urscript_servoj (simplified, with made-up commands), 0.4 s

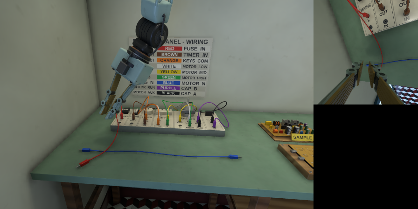R joints 57 50 108 72 31 -11, 602 -591 146, 51 11 -85, -81 41 -43, 20. Torso joints 241. Base. Camera 361 2 416, 8 -93 -36, -100 -8 1
servoj([1.0029, 0.8713, 1.8823, 1.2590, 0.5372, -0.1930])
rq_move(226)
set_torso([0.241])
set_base([0.000, 0.000, 0.0000])

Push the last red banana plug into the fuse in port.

servoj([1.0579, 0.9784, 1.7786, 1.1257, 0.8312, 0.0299])
set_base([0.000, 0.000, -0.0001])
